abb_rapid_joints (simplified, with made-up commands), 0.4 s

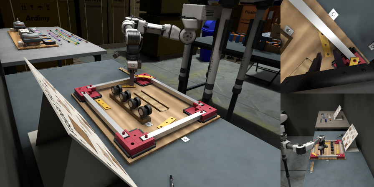R joints 32 96 -91 110 -85 87 -84, 670 187 29, 0 0 -100, -30 -95 0, 38. Torso joints 559. Base. Camera 969 1047 420, -34 -83 -45, -93 36 5
MoveAbsJ [31.8,96.4,-90.6,110.5,-84.5,87.3,-83.9], v10, fine, tool0;
g_MoveTo 37.5;
Set_torso [558.9];
Set_base [0.0,0.0,0.0];

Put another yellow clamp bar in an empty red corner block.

MoveAbsJ [31.6,95.2,-92.5,110.1,-86.3,86.0,-84.2], v50, fine, tool0;
